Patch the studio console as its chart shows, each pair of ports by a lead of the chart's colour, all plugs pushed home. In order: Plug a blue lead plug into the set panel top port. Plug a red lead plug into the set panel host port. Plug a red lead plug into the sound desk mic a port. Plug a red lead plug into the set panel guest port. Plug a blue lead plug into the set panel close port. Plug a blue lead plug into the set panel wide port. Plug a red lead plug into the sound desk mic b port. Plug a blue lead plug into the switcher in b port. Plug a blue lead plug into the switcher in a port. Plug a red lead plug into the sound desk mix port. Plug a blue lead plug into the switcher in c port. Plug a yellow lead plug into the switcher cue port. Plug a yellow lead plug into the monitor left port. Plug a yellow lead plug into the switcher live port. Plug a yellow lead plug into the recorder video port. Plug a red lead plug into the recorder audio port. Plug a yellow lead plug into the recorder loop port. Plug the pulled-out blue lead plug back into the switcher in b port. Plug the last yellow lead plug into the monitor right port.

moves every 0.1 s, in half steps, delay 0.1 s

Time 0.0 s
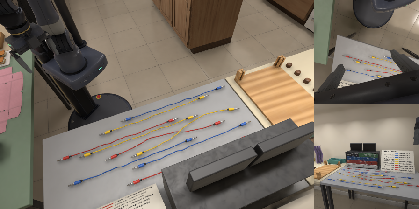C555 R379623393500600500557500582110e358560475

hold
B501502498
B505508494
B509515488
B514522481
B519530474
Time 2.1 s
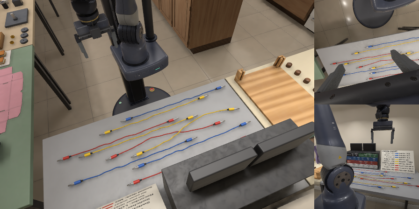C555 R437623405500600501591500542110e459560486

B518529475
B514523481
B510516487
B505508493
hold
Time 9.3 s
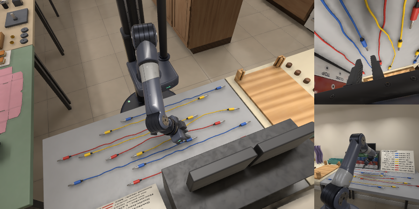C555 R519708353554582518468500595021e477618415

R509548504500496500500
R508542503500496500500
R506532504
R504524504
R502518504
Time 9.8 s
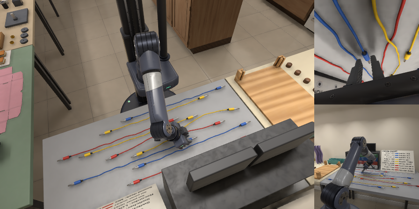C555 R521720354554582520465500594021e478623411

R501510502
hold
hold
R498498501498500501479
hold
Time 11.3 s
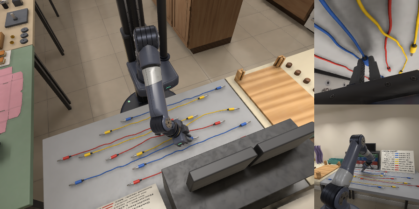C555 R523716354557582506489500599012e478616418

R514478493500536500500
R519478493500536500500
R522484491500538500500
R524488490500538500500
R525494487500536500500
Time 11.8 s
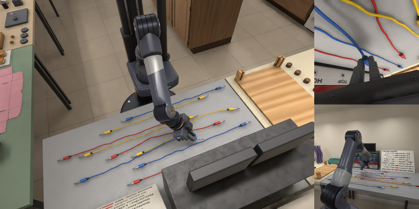C555 R528711351555582486525500597012e480611426

R524498486500536500500
R523502484499538498500
R521504485499538498500
R519504484500536500500
R517504485498538501500
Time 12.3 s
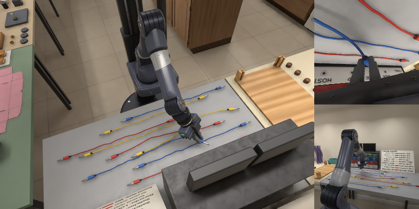C555 R534712347547582468557500582012e485610428

R512506485500538500500
R511506486500538500500
R511506486500538500500
R509504487500536500500
R506506486500538500500
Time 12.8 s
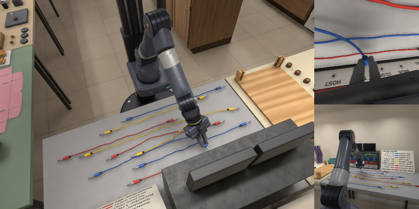C555 R538714343533582453582500557012e491611429

R504506487500536500500
R503504487499528498500
R502502490499520498500
hold
hold
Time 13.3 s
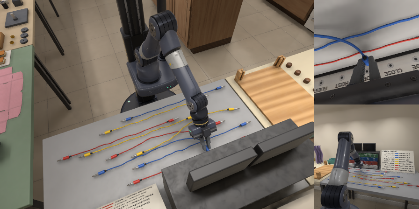C555 R540715339520582446594500535012e495613428

R498498501
hold
hold
R495498489
R490498480
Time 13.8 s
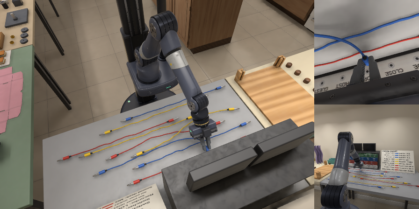C555 R540715339520582446594500535012e495614427

R490498476
R491498478
R496498479
R500498482
R503498480
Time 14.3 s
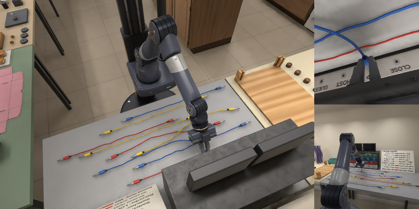C555 R538715332520582446594500535012e495616424

R505498479
R505498479
R507498479
R509498473
R507498474
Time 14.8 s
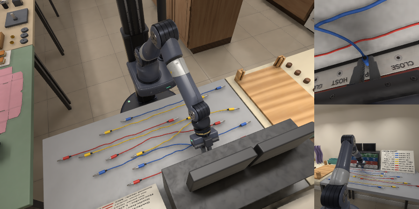C555 R540715327520582447594500535012e496619420

R507498474
R505498479
hold
hold
R501498493
R499498498497500499514
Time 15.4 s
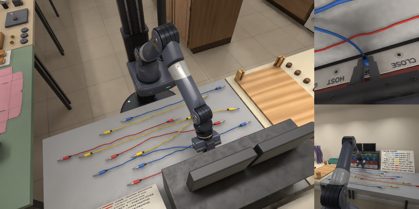C555 R541715325520583447594500535012e496621419

hold
R498500501
hold
R498494505
R498482519497494499500
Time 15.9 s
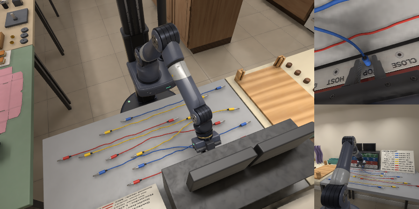C555 R541715324520582447594500535026e496620419

R497468535499486498500
R501466542500476500500
R506474542500468500500
R508482543500466500500
R510484546500464500500
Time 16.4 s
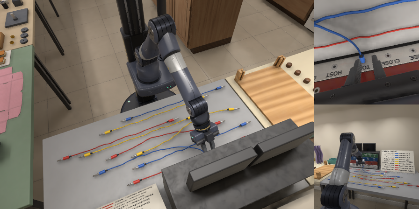C555 R542709334530582451585500553026e492613427

R513486547500462500500
R515488548500462500500
R515492548500464500500
R517492547500462500500
R517496547500462500500
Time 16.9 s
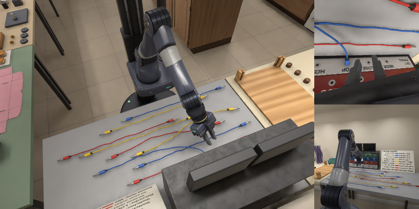C555 R546706347545582464562500579026e489609431

R517498547500464500500
R515500548500464500500
R517500547500462500500
R517502547502462499500
R519506546502464499500
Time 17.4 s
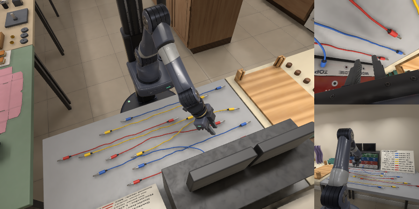C555 R551706359555582482531501595026e488609433

R518508545500464500500
R517508543500464500500
R515510539500462500500
R514512536500462500500
R510514529500464500500
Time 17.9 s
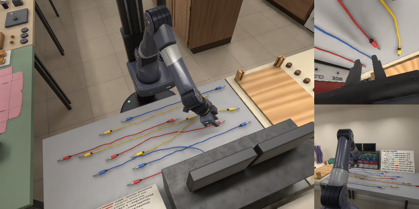C555 R556708371557582502496500600026e491610431

R507516523500468500500
R503512514500474500500
R502508508500482500500
R500504504
R499502503500498500500
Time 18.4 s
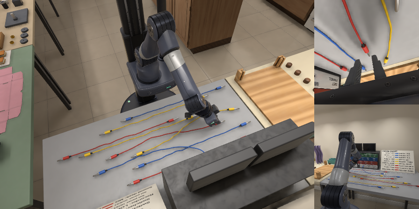C555 R557712375555582516472500596026e493613427

hold
hold
R505518502500496500500
R511538504500492500500
R511540504
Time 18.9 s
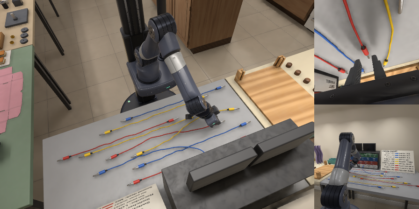C555 R559717376554582518469500595026e495616424

R508532503500498500500
R504522503
R501512502
hold
hold
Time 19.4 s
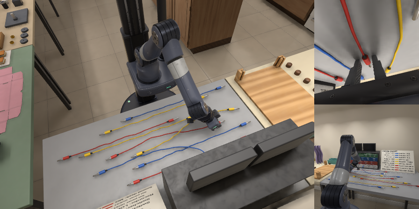C555 R560722376554582519468500595026e497618422

R498500501500500500473
hold
hold
hold
hold
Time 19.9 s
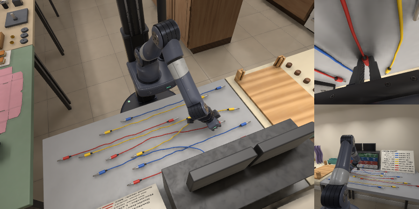C555 R560722376554582519468500595012e497618422

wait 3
R494480496500510500500
R489464492500522500500
R481458485499530498500
R473462478499534498500
R465466471500536500500
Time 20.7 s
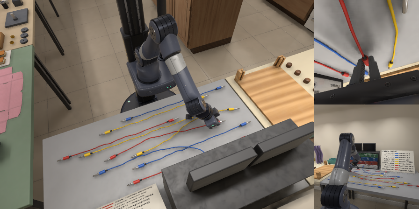C555 R557716373557582509485500599012e492613428

R461470466500536500500
R458474461500536500500
R455478460500536500500
R452484459500536500500
R453486456500538500500
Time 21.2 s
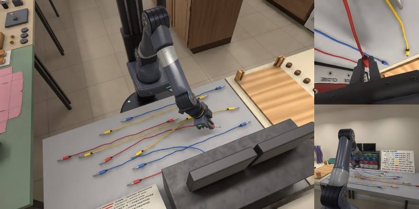C555 R546709363557582489519500598012e486609432

R453490456500538500500
R453494456500536500500
R453496456500536500500
R454498454498538501500
R456502453498538501500
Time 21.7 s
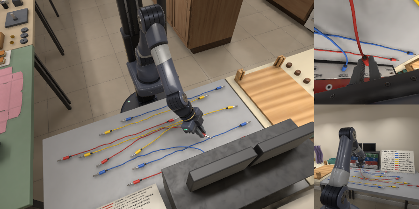C555 R534707350549582470552499585012e482608432

R459504454500536500500
R459508454500536500500
R462512456501536502500
R469516457500538500500
R477518463498538501500
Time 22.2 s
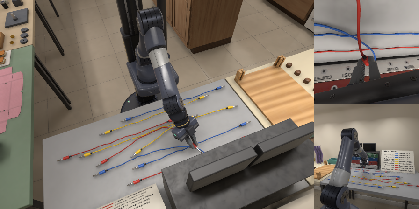C555 R523709337536582456578500562012e482610428

R482520469500536500500
R488518472500534500500
R494516479500526500500
R498512487500518500500
R499506494
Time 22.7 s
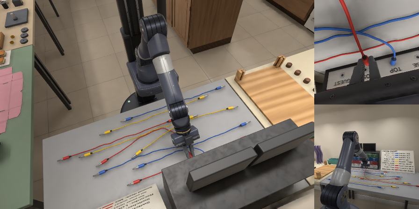C555 R520715329521582447593500537012e486614423

R500500500497504499500
hold
R499498503500500500500
hold
hold
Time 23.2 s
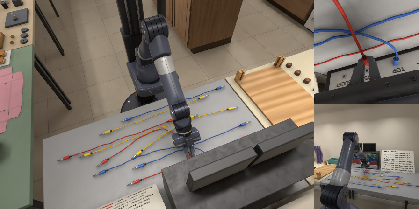C555 R521715329520582446594500535012e486614423

hold
R492498493
R487500484
R488500481
R494498483
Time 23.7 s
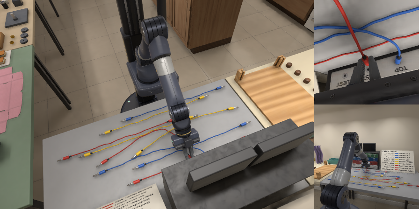C555 R519716327520582446594500535012e486615422

R496498484
R501498484
R504498482
R506500481
R505498479
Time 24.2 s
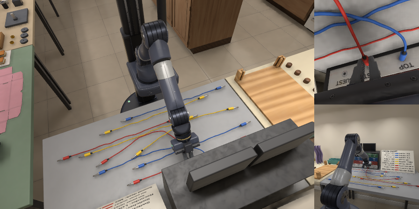C555 R519716322520582446594500535012e486617419

R507498479
R508498476
R508498476
R506498477
R504498482
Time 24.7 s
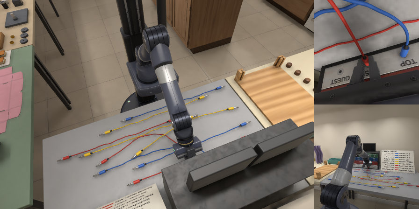C555 R521716317520582447594500535012e487620415

R503498487
hold
hold
R501500493
R499500498497500499514
R498500501
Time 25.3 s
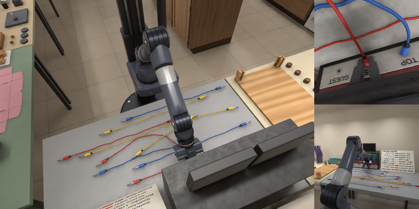C555 R521715316520582447594500535018e487620415

hold
hold
R500494504
R507480519500494500500
R518466536500486500500
